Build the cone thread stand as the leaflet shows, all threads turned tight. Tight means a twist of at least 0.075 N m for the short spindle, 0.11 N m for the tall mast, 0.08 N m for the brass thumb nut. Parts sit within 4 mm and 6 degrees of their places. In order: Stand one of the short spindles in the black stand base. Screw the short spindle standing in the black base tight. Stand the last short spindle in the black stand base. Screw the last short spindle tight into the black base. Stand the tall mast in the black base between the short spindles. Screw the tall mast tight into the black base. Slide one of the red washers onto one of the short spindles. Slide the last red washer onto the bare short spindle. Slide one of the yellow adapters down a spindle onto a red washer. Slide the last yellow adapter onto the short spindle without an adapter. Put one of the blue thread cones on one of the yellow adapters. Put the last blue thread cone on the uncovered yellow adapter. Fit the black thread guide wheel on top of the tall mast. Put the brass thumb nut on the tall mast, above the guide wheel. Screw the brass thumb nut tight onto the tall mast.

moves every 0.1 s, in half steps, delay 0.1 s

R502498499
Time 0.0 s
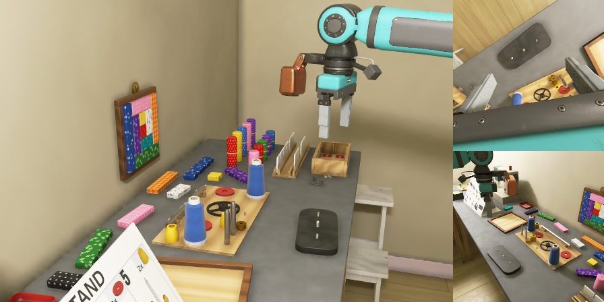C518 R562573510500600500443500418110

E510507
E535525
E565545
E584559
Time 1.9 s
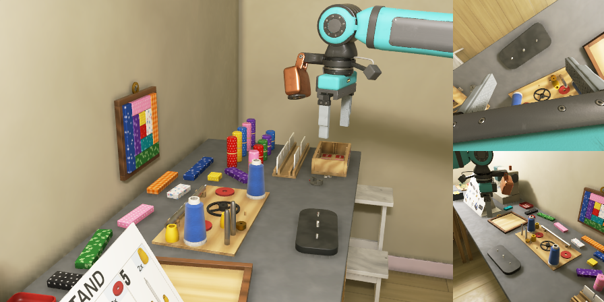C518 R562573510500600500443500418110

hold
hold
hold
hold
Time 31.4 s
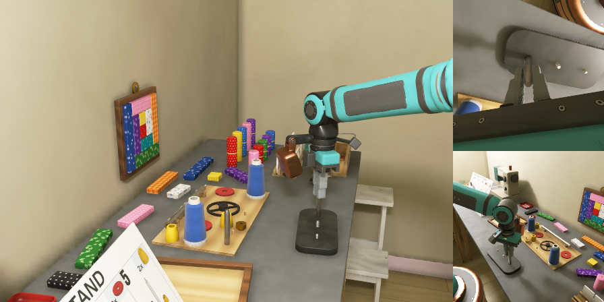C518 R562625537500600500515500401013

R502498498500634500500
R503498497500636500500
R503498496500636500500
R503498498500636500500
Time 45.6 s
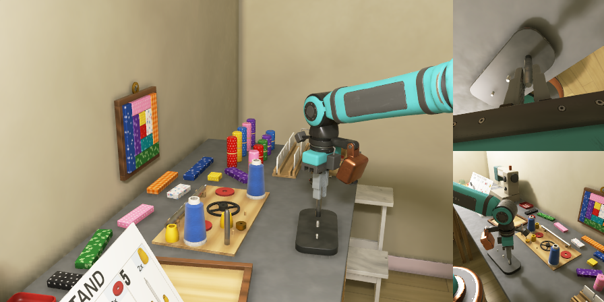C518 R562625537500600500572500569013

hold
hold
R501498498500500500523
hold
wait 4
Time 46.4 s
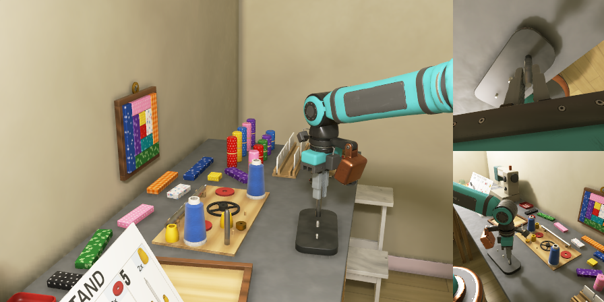C518 R562625537500600500576500565013

hold
hold
hold
R501480498
R500456497
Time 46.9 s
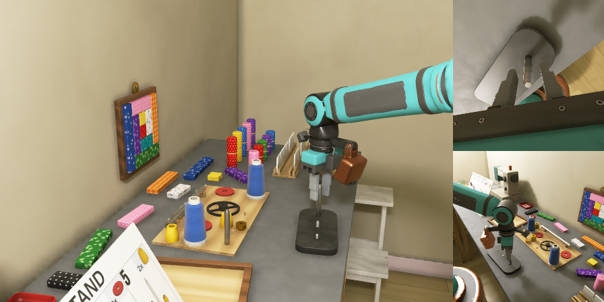C518 R562625537500600500576500565036

R485426490500492500500
R466408479500478500500
R440416469500448500500
R422438457500416500500
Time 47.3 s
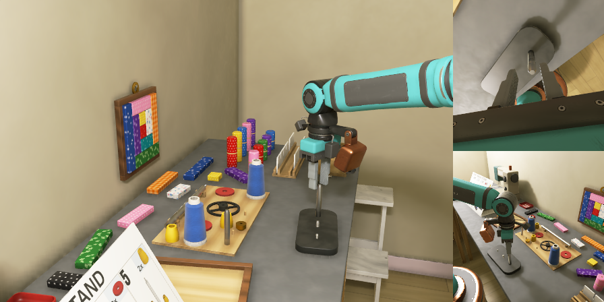C518 R560615535500600500573500569036

R416464455500394500500
R419478456500384500500
R424486460500382500500
R427488459499380502500
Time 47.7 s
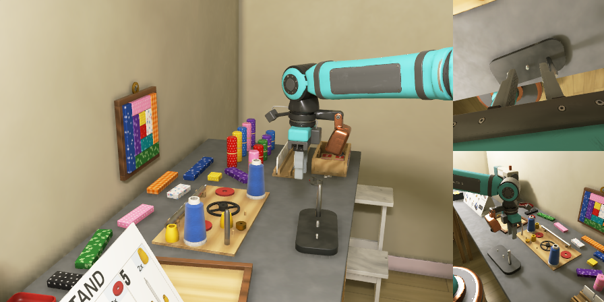C518 R546607528501600500525500597036

R429490459498380502500
R428490460500380502500
R429492460499382502500
R428492461499382502500
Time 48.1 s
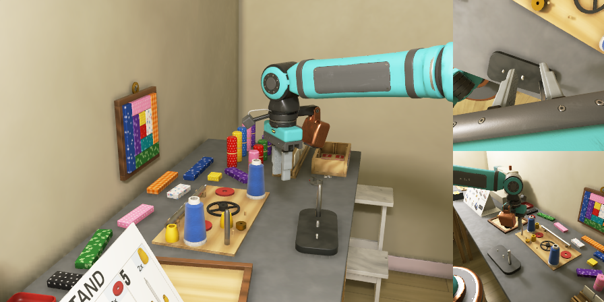C518 R533605522500600500454500589036

R428494460499382502500
R428496460500380500500
R423498456501382502500
R417502453501384502500
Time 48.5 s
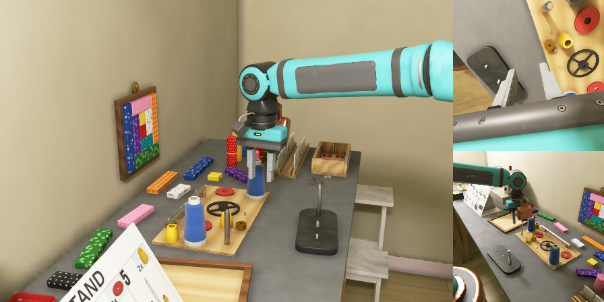C518 R522604516500600500411500545036

R413510452498404502500
R417520454498430502500
R438530466498460502500
R466534480500482502500
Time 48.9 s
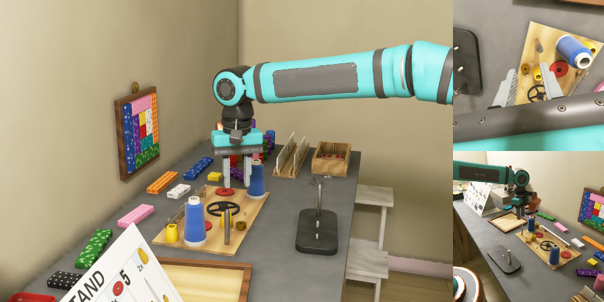C518 R505606507500600500403500478036

R490528493
hold
hold
hold
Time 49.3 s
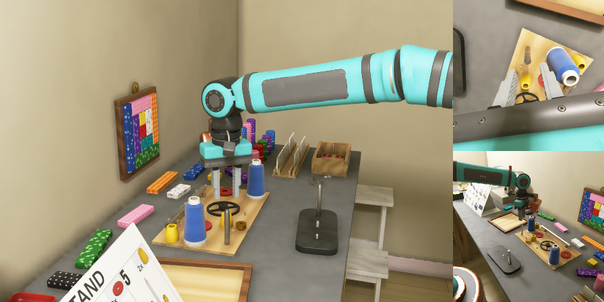C518 R501611505500600500405500470036

hold
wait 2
R503518499
R503542499
R505564497501500498500
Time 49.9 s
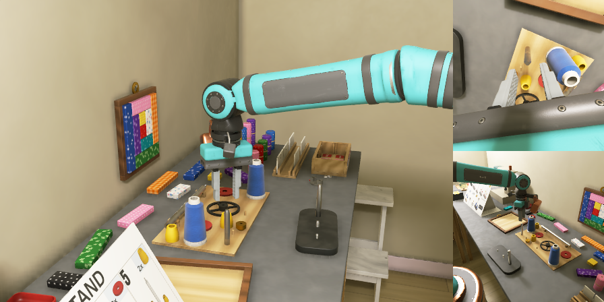C518 R501613505499600500405499470036

R503572499
R503564499
R503550499
R503528499
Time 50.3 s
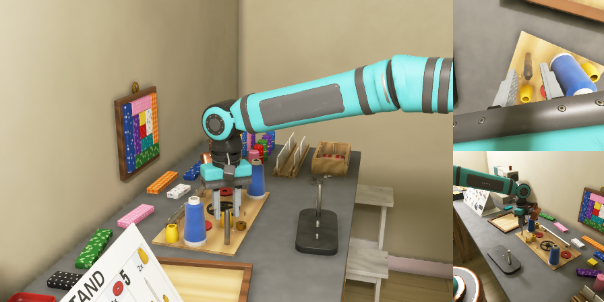C518 R501625505501600500405501470036

hold
hold
hold
R503498499500498500464
hold
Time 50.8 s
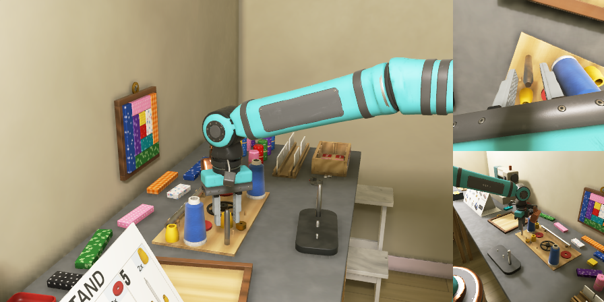C518 R501628505500600500405500470036

hold
hold
R500494500
R500476500
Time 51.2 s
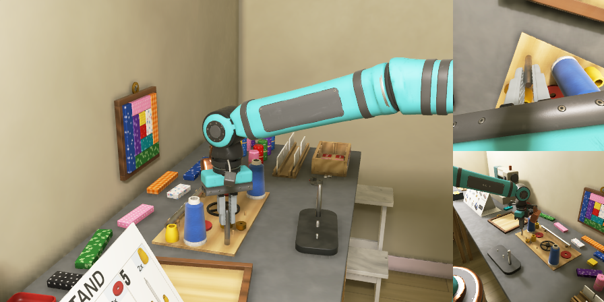C518 R501628505500600500405500469013

R504454499500498500500
R528432499500480500500
R552420500500454500500
R572428500500426500500
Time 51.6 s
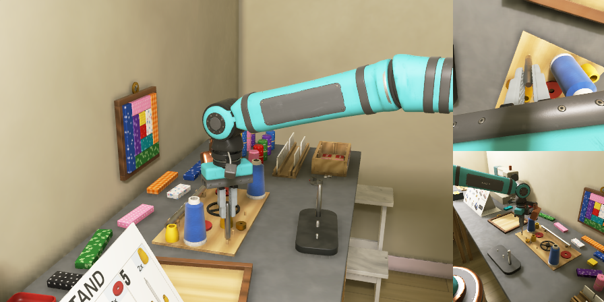C518 R502622505501600500406501466013

R578446502500404500500
R578464503500392500500
R577474501500386500500
R575478502500386500500
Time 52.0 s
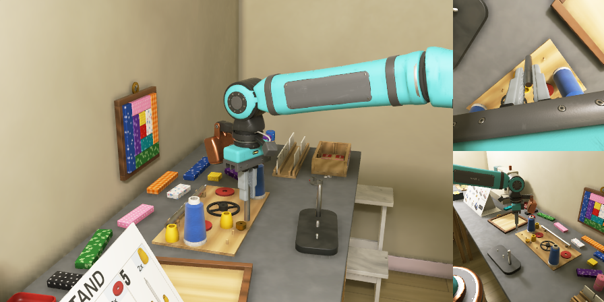C518 R515611505500600500435500424013

R574478500500386500500
R575480501500386500500
R576482502500386500500
R576482503500386500500
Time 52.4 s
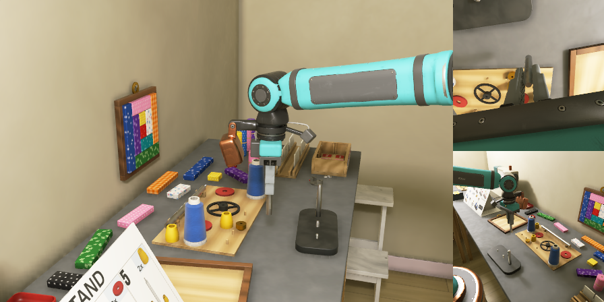C518 R528608505500600500498500400013

R577484502500386500500
R582486500501388498500
R586492501501394498500
R586506501501416498500
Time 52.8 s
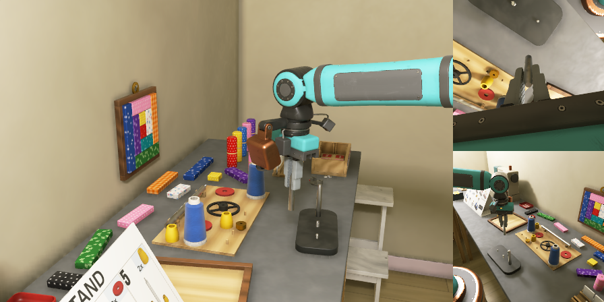C518 R541606506499600500562500422013

R578524502499442499500
R552534500499470498500
R526536501
R509524500
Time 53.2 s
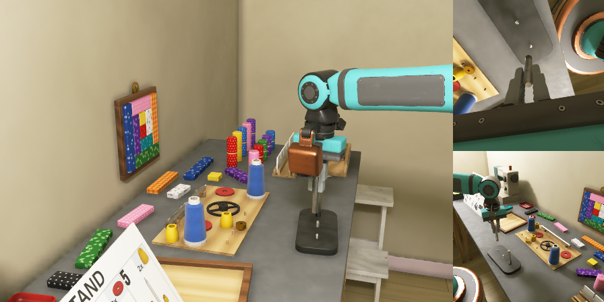C518 R554609506500600499588500453013

hold
hold
hold
hold
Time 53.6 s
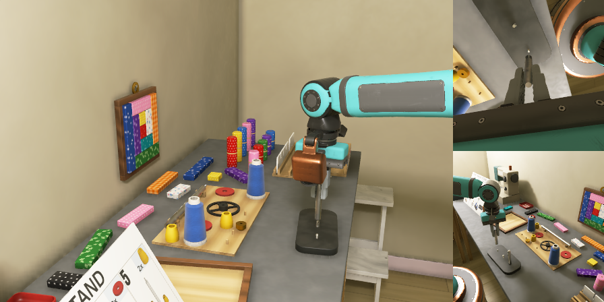C518 R555612506500600500589500454013

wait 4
R502518499
R502538499501498502500
R502548499
R504544498
R504526498
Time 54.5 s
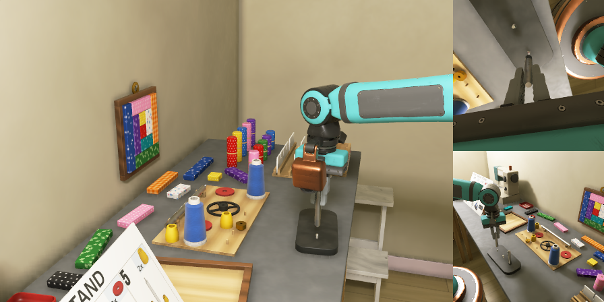C518 R555617506500600500589500454013

hold
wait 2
R500498500
hold
R503500501
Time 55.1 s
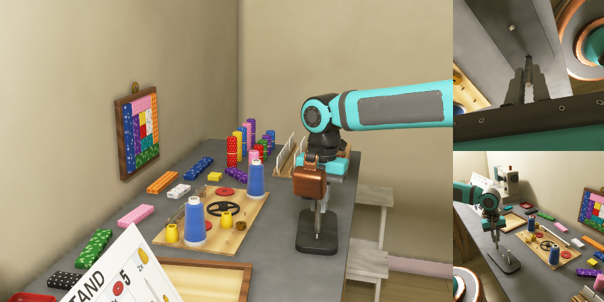C518 R555621506499600500589500454013

R503504501
R502506499
R502508499
R502508499
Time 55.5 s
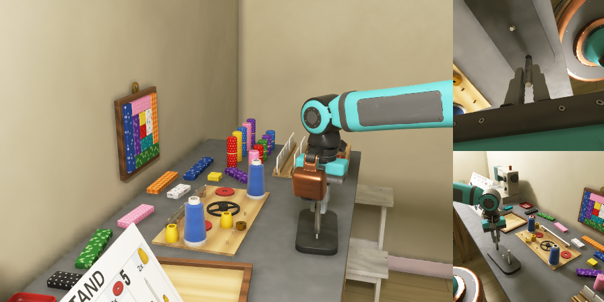C518 R555622507499600500589500454013

R502508499
R502510499502500499500
R502508499
R502508499
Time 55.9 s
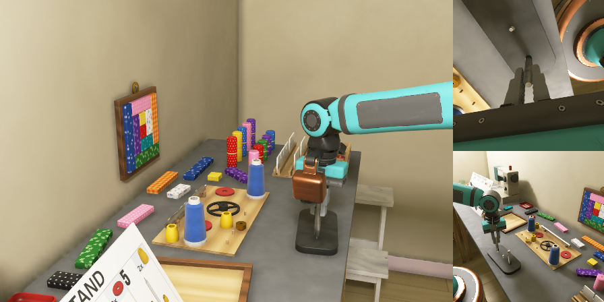C518 R555623507500600500589500454013

hold
hold
R502498499
hold
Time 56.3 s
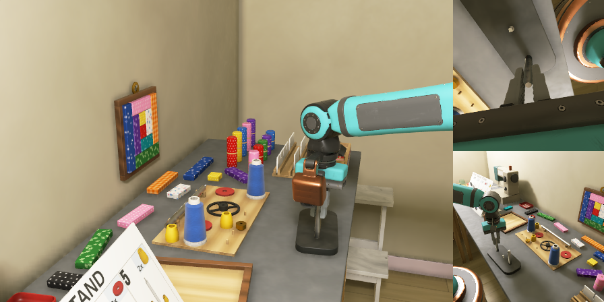C518 R555624506500600500589500454013

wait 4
R500498500500544500500
R500498500500590500500
R502498499500624500500
R502498499501632502500
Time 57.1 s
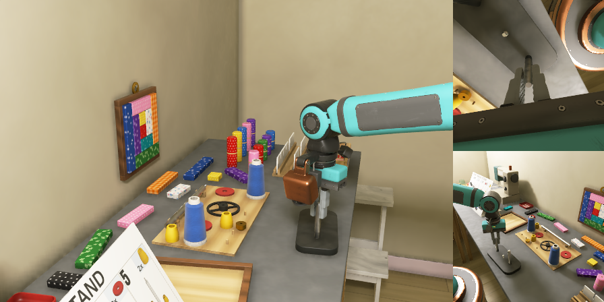C518 R555624506500600500570500429013

R500498500502634501500
R500498500501634503500
R500498500501634502500
R500498500502634502500
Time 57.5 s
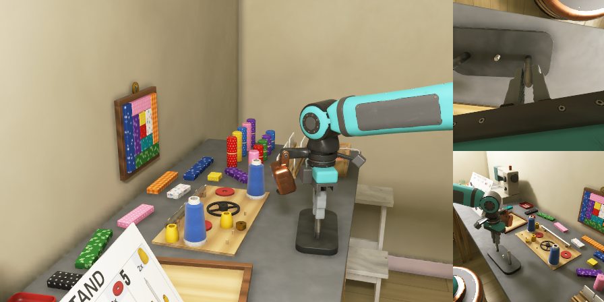C518 R555624506500600500497500400013

R500498500502634502500
R500498500503634501500
R500498500501634502500
R501498501501634501500
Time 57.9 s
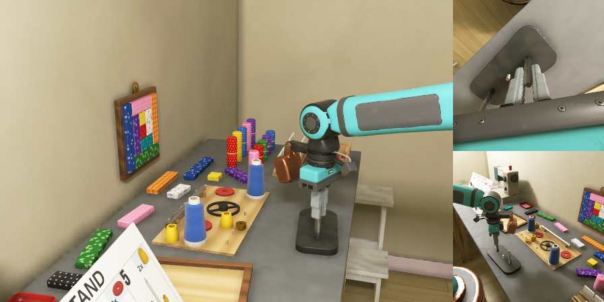C518 R555624506500600500426500433013

R502498501502634501500
R502498501502634501500
R502498500502636500500
R502498500502636500500
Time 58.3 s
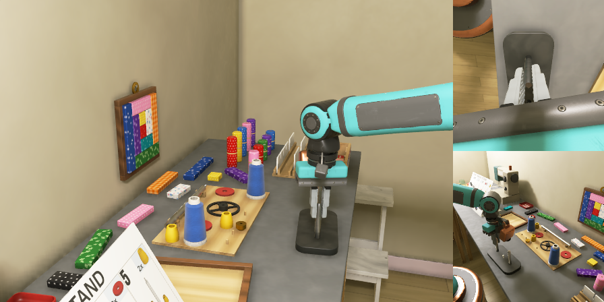C518 R555624506500600500400500508013

R502498500502636500500
R500498500502634499500
R501498502500634500500
R501498501500634500500
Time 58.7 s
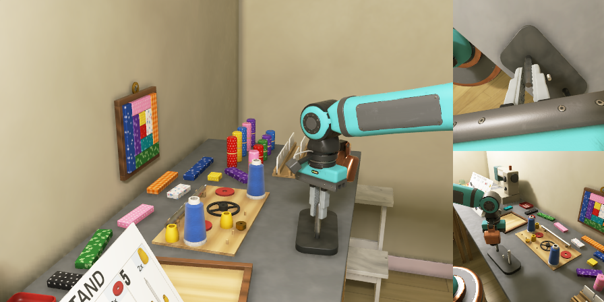C518 R555624506500600500437500578013

R502498501502634501500
R502498501502634501500
R502498500500634500500
R502498500500632500500
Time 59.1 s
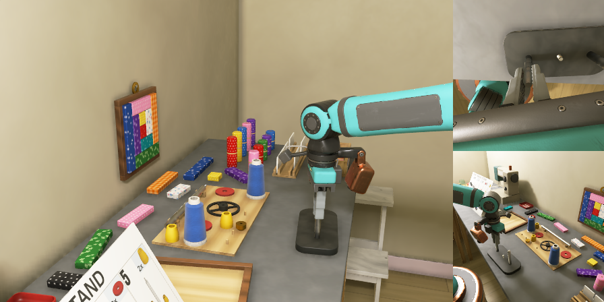C518 R555624506500600500513500599013

R502498500500598500500
R502498499500554500500
R502498499500520500500
hold
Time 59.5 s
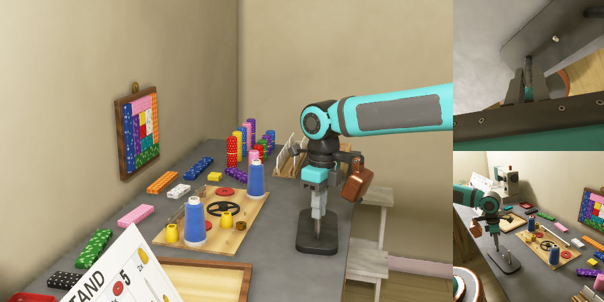C518 R555625506500600500562500579013

hold
R502498499500496500510
R502498499500486500500
R502498499500448500500
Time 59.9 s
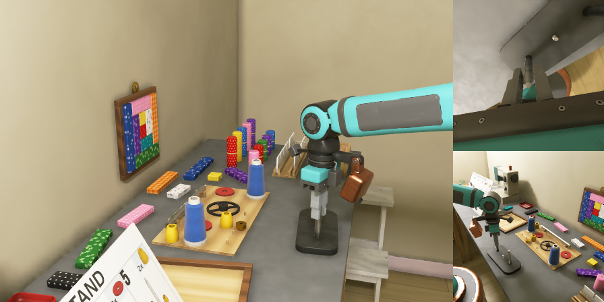C518 R555625506500600500562500579023

R500498500500408500500
R500498500500378500500
R502498499500368500500
R502498500500366500500
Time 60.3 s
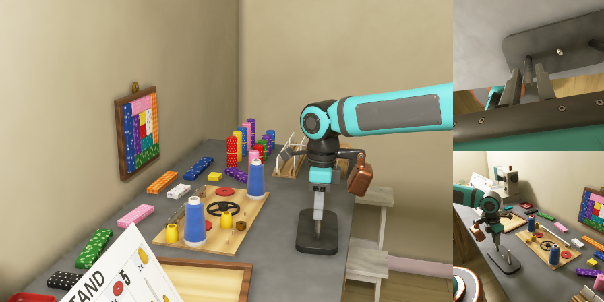C518 R555624507500600500512500599023

R502498498502366500500
R502498498502364500500
R501498498502364501500
R501498498500364500500
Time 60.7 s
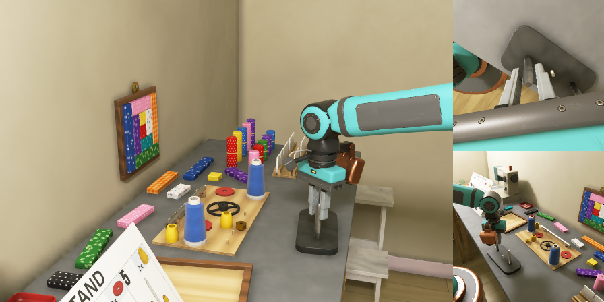C518 R555624506500600500436500577023

R501498499500366500500
R502498499500366500500
R502498499500366500500
R502498500500364500500
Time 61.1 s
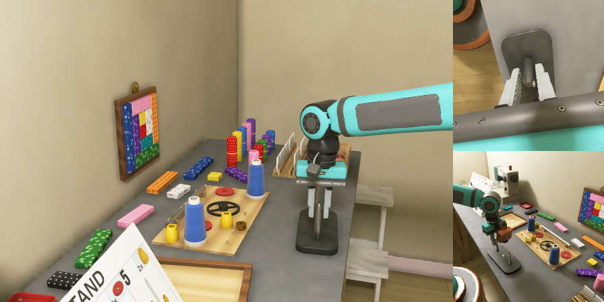C518 R555624506500600500400500507023

R502500500500364500500
R500498498500366500500
R501498498500366500500
R501498498499366502500
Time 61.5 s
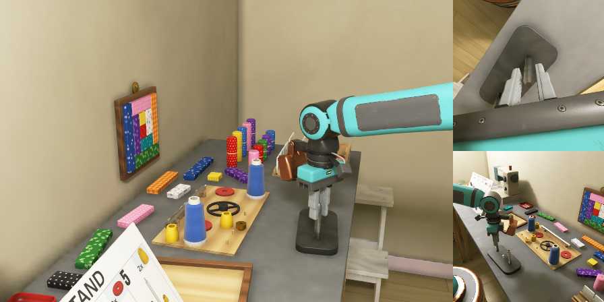C518 R555625507501600500420500439023

R502498499498364501500
R502498499501364502500
R502498499501366502500
R502498500500366500500
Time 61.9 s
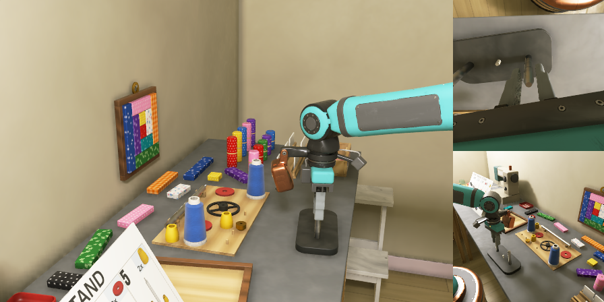C518 R555625506500600500500500400023

R502498500500366500500
R500498500500364500500
R501498498500364500500
R501498498500366500500
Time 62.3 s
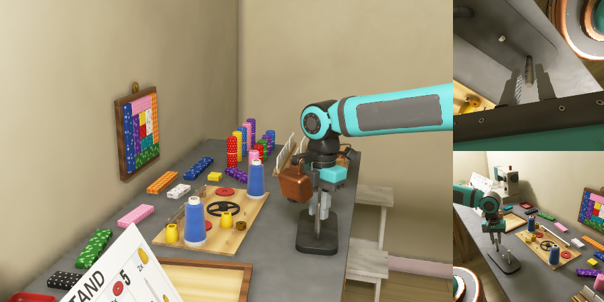C518 R555625507500600500573501431023

R502498499500366500500
R502498499500366500500
R502498499499364498500
R502498498500386498500
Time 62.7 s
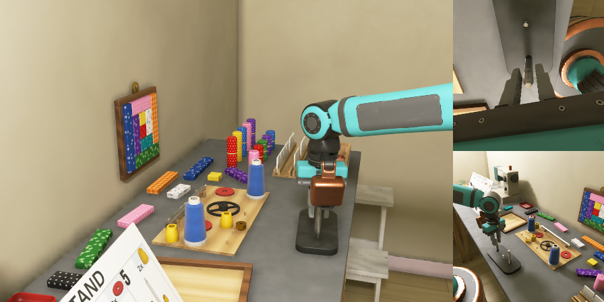C518 R555625507499600500600501505023

R500498498500428500500
hold
hold
hold
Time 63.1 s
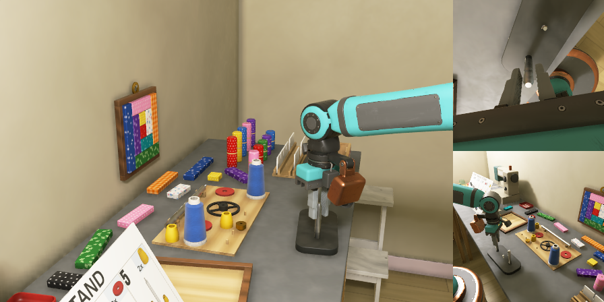C518 R555624506500600500589500546023

hold
R502498501501504498477
R503498499500514500500
R501498498500552500500
R501500498500592500500
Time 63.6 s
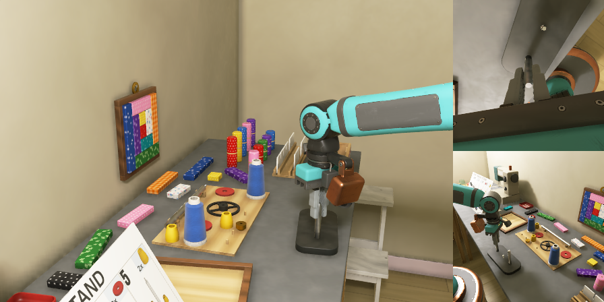C518 R555624507500600500591500541013

R501500498500622500500
R502500498500632500500
R502500498500634500500
R502500500500634500500
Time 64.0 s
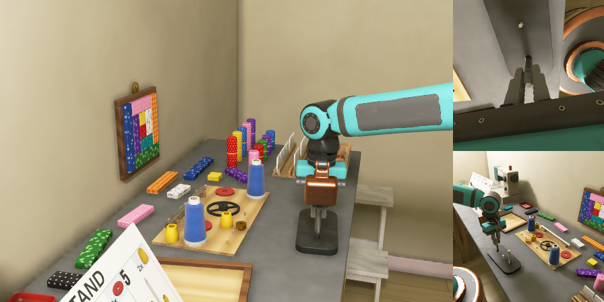C518 R555625507500600500596500472013

R502500499501636502500
R500500500501636502500
R500500500500636500500
R500500500500634500500
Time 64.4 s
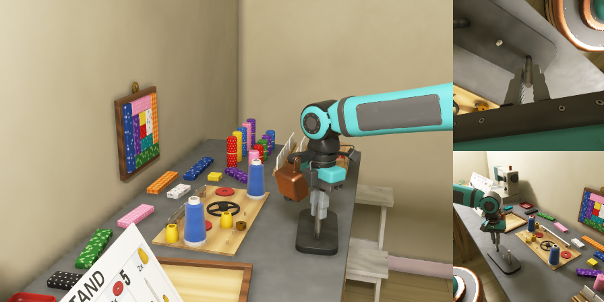C518 R556625506500600500545500411013

R500500500502634501500
R500500500502636500500
R500500500500636500500
R500500500500636500500
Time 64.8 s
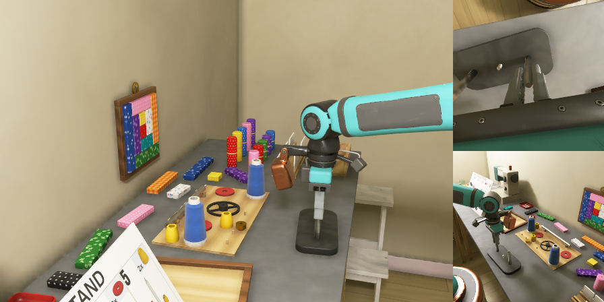C518 R556625506500600500466500406013

R500500500500634500500
R500500500500634500500
R500500500500634500500
R502500501500636500500
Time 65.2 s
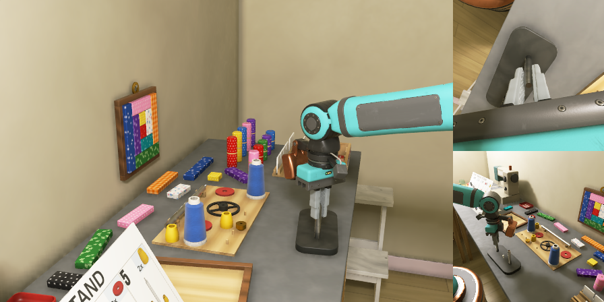C518 R555625506500600500408500460013

R502500501500636500500
R502500502500636500500
R500500502500634500500
R501500502500634500500
